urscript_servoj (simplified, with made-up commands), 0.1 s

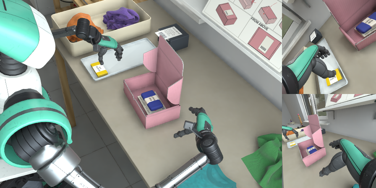R joints 40 41 -19 82 105 -70 -16, 554 -176 915, -24 71 -67, 82 51 25, 96, tips 15 -12 123, 21 105 124, 4 106 126, -12 107 122, -28 105 102. L joints 10 57 -2 132 38 -84 33, 452 295 885, 0 9 -100, -100 0 0, 62, tips 15 -8 124, 21 -86 125, 4 -85 125, -12 -86 122, -28 -89 109. Torso joints 219. Base. Camera 57 -855 1871, 31 64 -70, 91 -42 1
right: servoj([0.7064, 0.7075, -0.3256, 1.4302, 1.8365, -1.2250, -0.2859])
right: rq_move(0)
right: set_thumb([0.015, -0.012, 0.123])
right: set_index([0.021, 0.105, 0.124])
right: set_middle([0.004, 0.106, 0.126])
right: set_ring([-0.012, 0.107, 0.122])
right: set_little([-0.028, 0.105, 0.102])
left: servoj([0.1760, 0.9903, -0.0362, 2.3103, 0.6667, -1.4584, 0.5841])
left: rq_move(90)
left: set_thumb([0.015, -0.008, 0.124])
left: set_index([0.021, -0.086, 0.125])
left: set_middle([0.004, -0.085, 0.125])
left: set_ring([-0.012, -0.086, 0.122])
left: set_little([-0.028, -0.089, 0.109])
set_torso([0.219])
set_base([0.000, 0.000, 0.0000])

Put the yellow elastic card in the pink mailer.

right: set_index([0.021, 0.105, 0.125])
right: set_middle([0.004, 0.107, 0.125])
right: set_little([-0.028, 0.104, 0.103])
left: servoj([-0.1535, 0.9799, 0.3007, 2.3058, 0.7773, -1.3277, 0.4805])
left: set_index([0.021, -0.085, 0.125])
left: set_little([-0.028, -0.090, 0.109])
